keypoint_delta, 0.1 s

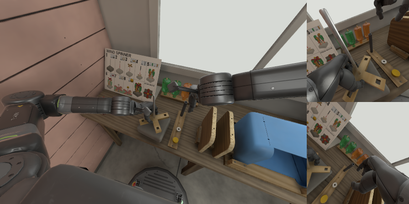R 156 383 291, 0 100 0, 23 0 97, 23, tips 15 20 124, 15 73 125, 6 43 74, -10 41 66, -21 39 60. L -5 507 302, 32 93 -16, -47 0 -88, 24, tips 16 -20 124, 16 -74 125, 6 -45 63, -10 -43 56, -22 -41 51. Base. Head 16 48. Camera 1366, -1 78 63, 100 1 0

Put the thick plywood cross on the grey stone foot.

R500500500501500504499500496t500500500i500500500m500500500l500500500 L500504500507500513493501487t502479495i502521495m500500500r499500500l500500500 B500500500
